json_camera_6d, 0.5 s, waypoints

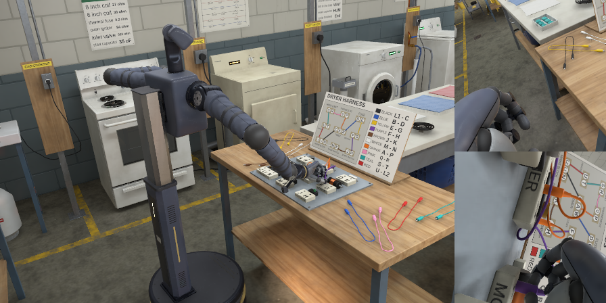R 454 128 1768, 92 39 0, 19 -45 87, 0, tips 16 36 105, 19 56 107, 7 45 63, -10 43 56, -22 42 51. L -233 -305 2355, 22 97 7, -90 23 -36, 13, tips 17 -27 106, 18 -67 108, 6 -44 74, -10 -40 66, -21 -39 60. Base. Camera 865, -8 -92 -38
{"right": {"position": [0.454, 0.128, 1.768], "rotation": [-0.346, 0.800, 0.489, 0.190, -0.451, 0.872], "gripper": 0.000, "thumb": [0.016, 0.036, 0.105], "index": [0.019, 0.056, 0.107], "middle": [0.007, 0.045, 0.063], "ring": [-0.010, 0.043, 0.056], "little": [-0.022, 0.042, 0.051]}, "left": {"position": [-0.233, -0.305, 2.355], "rotation": [0.368, -0.019, -0.930, -0.902, 0.233, -0.362], "gripper": 0.013, "thumb": [0.017, -0.027, 0.106], "index": [0.018, -0.067, 0.108], "middle": [0.006, -0.044, 0.074], "ring": [-0.010, -0.040, 0.066], "little": [-0.021, -0.039, 0.060]}, "base": [0.000, 0.000, 0.000]}

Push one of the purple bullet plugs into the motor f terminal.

{"right": {"position": [0.454, 0.129, 1.769], "rotation": [-0.356, 0.800, 0.483, 0.190, -0.444, 0.875], "gripper": 0.000, "thumb": [0.016, 0.035, 0.104], "index": [0.019, 0.056, 0.107], "middle": [0.007, 0.045, 0.063], "ring": [-0.010, 0.043, 0.056], "little": [-0.021, 0.041, 0.052]}, "left": {"position": [-0.231, -0.306, 2.354], "rotation": [0.369, -0.018, -0.929, -0.903, 0.232, -0.363], "gripper": 0.013, "thumb": [0.017, -0.027, 0.106], "index": [0.018, -0.067, 0.108], "middle": [0.006, -0.044, 0.074], "ring": [-0.010, -0.040, 0.065], "little": [-0.021, -0.039, 0.059]}, "base": [0.000, 0.000, 0.000]}
